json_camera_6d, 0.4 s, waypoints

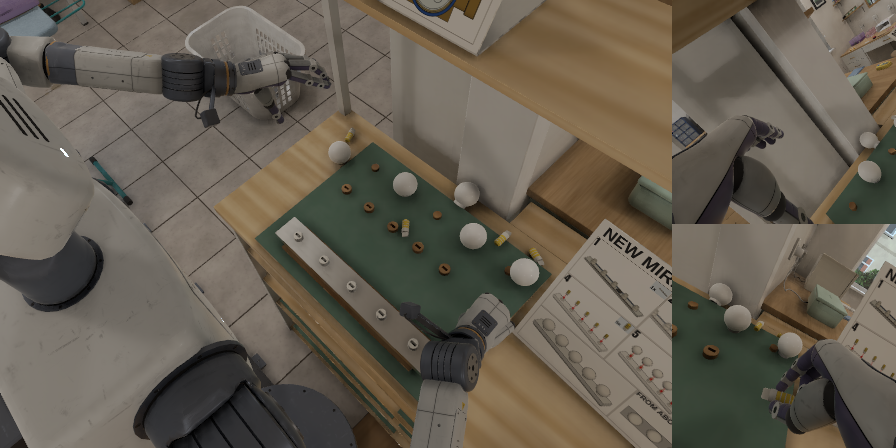R 263 173 977, 15 23 96, 70 -71 6, 4, tips 15 33 125, 16 58 125, 6 44 65, -10 42 59, -21 40 53. L -66 -236 995, 58 30 75, -77 51 39, 96, tips 15 12 123, 21 -106 124, 4 -106 125, -13 -107 122, -28 -104 102. Base. Camera 1022, -12 -51 -85
{"right": {"position": [0.263, 0.173, 0.977], "rotation": [-0.697, -0.664, 0.272, 0.701, -0.711, 0.060], "gripper": 0.004, "thumb": [0.015, 0.033, 0.125], "index": [0.016, 0.058, 0.125], "middle": [0.006, 0.044, 0.065], "ring": [-0.010, 0.042, 0.059], "little": [-0.021, 0.040, 0.053]}, "left": {"position": [-0.066, -0.236, 0.995], "rotation": [0.268, 0.808, -0.525, -0.766, 0.509, 0.393], "gripper": 0.096, "thumb": [0.015, 0.012, 0.123], "index": [0.021, -0.106, 0.124], "middle": [0.004, -0.106, 0.125], "ring": [-0.013, -0.107, 0.122], "little": [-0.028, -0.104, 0.102]}, "base": [0.000, 0.000, 0.000]}

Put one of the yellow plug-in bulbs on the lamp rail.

{"right": {"position": [0.227, 0.181, 0.968], "rotation": [-0.804, -0.331, 0.493, 0.430, -0.897, 0.100], "gripper": 0.000, "thumb": [0.016, 0.039, 0.123], "index": [0.017, 0.051, 0.123], "middle": [0.006, 0.044, 0.065], "ring": [-0.010, 0.042, 0.059], "little": [-0.021, 0.040, 0.053]}, "left": {"position": [-0.066, -0.236, 0.995], "rotation": [0.268, 0.808, -0.525, -0.766, 0.509, 0.393], "gripper": 0.096, "thumb": [0.015, 0.012, 0.123], "index": [0.021, -0.106, 0.124], "middle": [0.004, -0.106, 0.125], "ring": [-0.013, -0.107, 0.122], "little": [-0.028, -0.104, 0.102]}, "base": [0.000, -0.001, 0.000]}
